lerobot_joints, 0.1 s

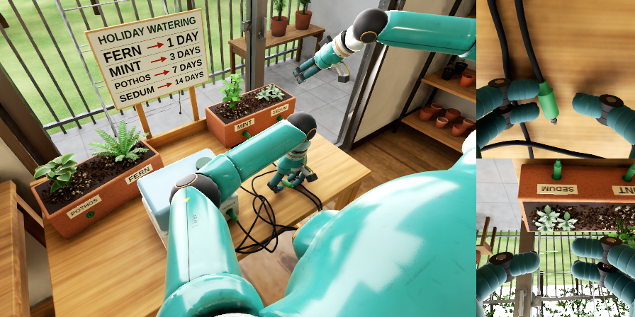R joints 69 92 -42 114 73 -61 -48, 571 -343 236, 66 7 -75, -10 99 0, 26, tips 0 -22 130, 12 21 131, -12 21 131. L joints 87 4 -67 78 61 -94 -4, 401 -154 6, 7 -1 -100, 2 100 -1, 28, tips 0 23 130, 12 -22 131, -12 -21 130. Torso joints 446. Base. Camera 48 233 616, 61 -38 -70, -55 -83 -2
{"right_j1.pos": 69.3, "right_j2.pos": 92.3, "right_j3.pos": -42.3, "right_j4.pos": 114.3, "right_j5.pos": 72.8, "right_j6.pos": -60.6, "right_j7.pos": -47.5, "right_grip.pos": 21, "right_thumb_x.pos": 0.0, "right_thumb_y.pos": -22.3, "right_thumb_z.pos": 129.6, "right_index_x.pos": 11.5, "right_index_y.pos": 21.4, "right_index_z.pos": 131.0, "right_middle_x.pos": -11.5, "right_middle_y.pos": 21.1, "right_middle_z.pos": 130.9, "left_j1.pos": 86.7, "left_j2.pos": 4.1, "left_j3.pos": -67.0, "left_j4.pos": 77.7, "left_j5.pos": 60.6, "left_j6.pos": -93.7, "left_j7.pos": -4.4, "left_grip.pos": 22, "left_thumb_x.pos": 0.0, "left_thumb_y.pos": 23.2, "left_thumb_z.pos": 129.5, "left_index_x.pos": 11.5, "left_index_y.pos": -21.6, "left_index_z.pos": 130.5, "left_middle_x.pos": -11.5, "left_middle_y.pos": -21.5, "left_middle_z.pos": 130.4, "t1.pos": 446.4, "forward.pos": 0.0, "left.pos": 0.0, "turn_left.pos": 0.0}

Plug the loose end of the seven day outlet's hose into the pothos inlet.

{"right_j1.pos": 69.4, "right_j2.pos": 92.3, "right_j3.pos": -42.3, "right_j4.pos": 114.3, "right_j5.pos": 72.7, "right_j6.pos": -60.6, "right_j7.pos": -47.5, "right_grip.pos": 21, "right_thumb_x.pos": 0.0, "right_thumb_y.pos": -22.1, "right_thumb_z.pos": 129.6, "right_index_x.pos": 11.5, "right_index_y.pos": 21.4, "right_index_z.pos": 131.1, "right_middle_x.pos": -11.5, "right_middle_y.pos": 21.5, "right_middle_z.pos": 131.1, "left_j1.pos": 86.7, "left_j2.pos": 4.1, "left_j3.pos": -67.0, "left_j4.pos": 77.7, "left_j5.pos": 60.6, "left_j6.pos": -93.7, "left_j7.pos": -4.4, "left_grip.pos": 21, "left_thumb_x.pos": 0.0, "left_thumb_y.pos": 23.0, "left_thumb_z.pos": 129.3, "left_index_x.pos": 11.5, "left_index_y.pos": -20.9, "left_index_z.pos": 130.1, "left_middle_x.pos": -11.5, "left_middle_y.pos": -21.5, "left_middle_z.pos": 130.4, "t1.pos": 446.4, "forward.pos": 0.2, "left.pos": 0.0, "turn_left.pos": 0.0}
